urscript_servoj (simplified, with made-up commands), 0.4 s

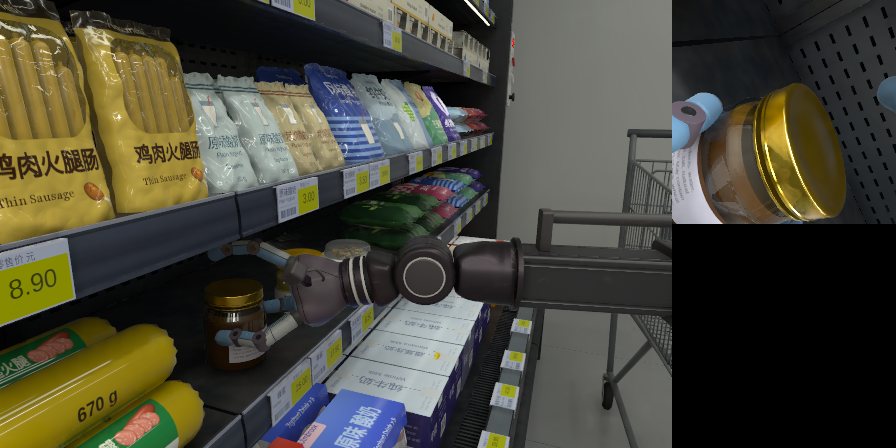R joints -59 136 137 1 -15 59, 537 817 79, 49 83 -25, 81 -34 48, 98, tips 0 -49 147, 59 34 147, -43 30 149. Torso joints 408. Camera -92 919 319, 91 -35 -21, -36 -93 1
servoj([-1.0318, 0.136, 0.137, 0.0115, -0.2541, 1.0375])
rq_move(80)
set_thumb([0.000, -0.049, 0.147])
set_index([0.059, 0.034, 0.147])
set_middle([-0.043, 0.030, 0.149])
set_torso([0.408])

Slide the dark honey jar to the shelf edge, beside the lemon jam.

servoj([-1.0322, 0.112, 0.113, 0.0096, -0.2516, 1.0381])
rq_move(47)
set_thumb([0.000, -0.063, 0.147])
set_index([0.068, 0.039, 0.147])
set_middle([-0.055, 0.035, 0.148])
